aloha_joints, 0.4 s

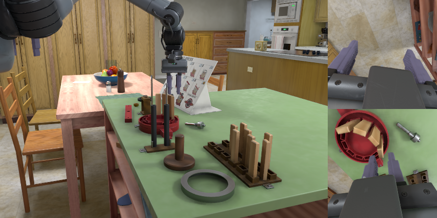R joints 118 1 123 95 55 25 160, 457 -519 154, -1 0 -100, 27 -96 0, 24. L joints 156 7 -138 120 -29 43 -162, 387 63 298, 0 0 -100, 0 -100 0, 94. Torso joints 562. Base. Camera -613 -698 380, 94 19 -27, 20 -98 0
[2.727, 0.124, -2.403, 2.096, -0.502, 0.742, -2.828, 1.00, 2.054, 0.011, 2.145, 1.650, 0.955, 0.444, 2.784, 0.25, 0.562, 0.000, 0.000, 0.000]

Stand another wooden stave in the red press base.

[2.727, 0.124, -2.402, 2.096, -0.502, 0.742, -2.828, 1.00, 2.081, 0.105, 2.008, 1.717, 1.014, 0.441, 2.554, 0.29, 0.562, 0.000, 0.000, 0.000]
